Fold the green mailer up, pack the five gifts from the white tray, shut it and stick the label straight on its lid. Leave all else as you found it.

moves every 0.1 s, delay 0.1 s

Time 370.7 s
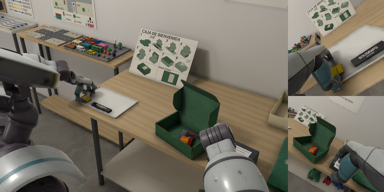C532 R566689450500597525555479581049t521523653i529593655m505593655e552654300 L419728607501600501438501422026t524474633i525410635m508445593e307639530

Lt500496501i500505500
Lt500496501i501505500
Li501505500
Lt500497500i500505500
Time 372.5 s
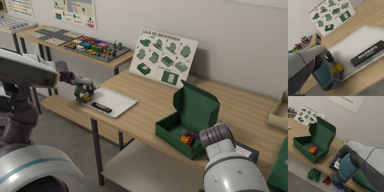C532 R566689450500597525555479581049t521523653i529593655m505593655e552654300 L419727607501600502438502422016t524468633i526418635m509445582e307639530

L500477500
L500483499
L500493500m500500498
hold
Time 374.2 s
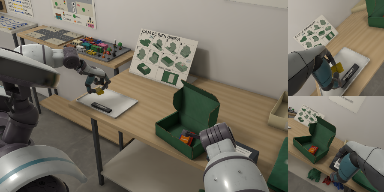C532 R566689450500597525555479581049t521523653i529593655m505593655e552653300 L446704585501600502414502449017t524468634i526418635m509445579e316641536

L546497466499518500500
L546496466500517500500
L545497465500517500500
L545497466499517500500
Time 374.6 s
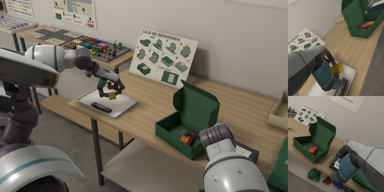C532 R566689450500597525555479581049t521523653i529593655m505593655e552654300 L465703570501600501404501472017t524468634i526418635m509445579e329645543

L546497466499517500500e538507516
L546497466499517500500e540507515
L546496466500517500500e543506514
L545497466500517500500e546506513
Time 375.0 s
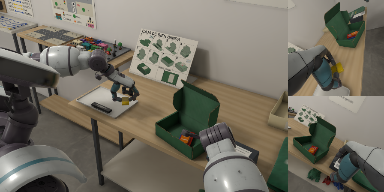C532 R566689450500597525555479581049t521523653i529593655m505593655e552653300 L484702555500600500400500497017t524468634i526418635m509445579e347648549

L546496466500517500500
L546497465499516500500
L546496467499514500500
L546499467500511500500e551505505
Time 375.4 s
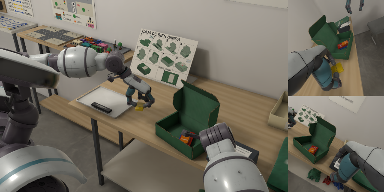C532 R566689450500597525555479581049t521523653i529593655m505593655e552654300 L505700539500600500403500523017t524468634i526418635m509445579e368651552

L547499468500507500500e550502503
L548499469e551503500
L548500470500501499500e550504498
L549501470e550503496
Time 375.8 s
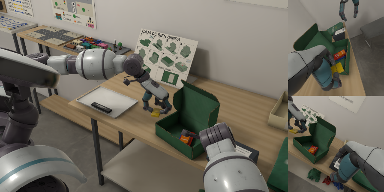C532 R566689450500597525555479581049t521523653i529593655m505593655e552653300 L525700525499600500404500529017t524468634i526418635m509445579e389652552

L548501469e550502494
L548501471e549501492
L541507474
L533514479
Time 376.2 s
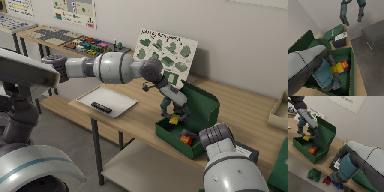C532 R566689450500597525555479581049t521523653i529593655m505593655e552654300 L542701514499600500405500530017t524468634i526418635m509445579e410653548

L519525488
L507534496
L500535501e499514498
L499530501
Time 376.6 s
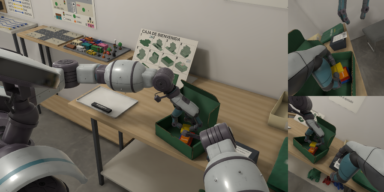C532 R566689450500597525555479581049t521523653i529593655m505593655e552654300 L549712509500600500404500530017t524468634i526418635m509445579e415659546

L500523500
L500519500
L500511500
hold
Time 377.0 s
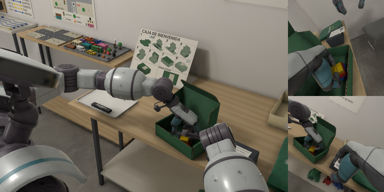C532 R566689450500597525555479581049t521523653i529593655m505593655e552654300 L549721509500600500404500529017t524468633i526418635m509445579e414663545

L499503500
hold
Lt500496498i501506498
L500502500t500499499i500502499
Lt500501500i500499500
L500501500
L500496500t500502500i500499500
L500477500i500499500
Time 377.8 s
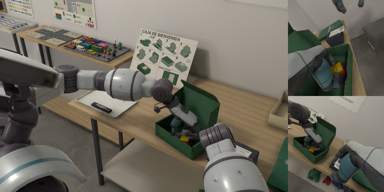C532 R566689450500597525555479581049t521523653i529593655m505593655e552654300 L549720509500600500404500529019t524469633i526416635m509445579e414663545

L499457501t500504500i499497500e500478504
L495450504t500505500i499493500m500501506e495473506
L487457507i499494500m500500507
L474475515t500502500m500500507
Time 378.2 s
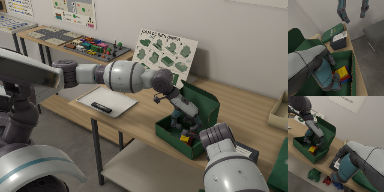C532 R566689450500597525555479581049t521523653i529593655m505593655e552654300 L546703511501600500404500529026t524474633i525410635m509445583e412654547

L463489524m500500508
L454498529
L452499530m500501505e452497507
L453500530m500500503e452496505
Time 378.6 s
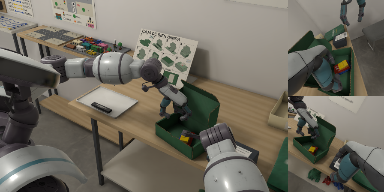C532 R566689450500597525555479581049t521523653i529593655m505593655e552654300 L532700520501600500404501529027t524474633i525409635m509446591e394653551

L454499530e452495503
L453501529499497501500e451496501
L453502530499494501500e451495499
L454506531500489501500
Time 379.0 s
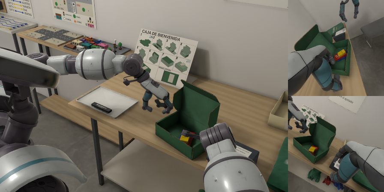C532 R566689450500597525555479581049t521523653i529593655m505593655e552654300 L513700533501600500404501527027t524475633i525409635m509446593e373651552

L455508531500484501500
L455510531500480501500
L456510531500477500500
L456511531500476500500e455491489
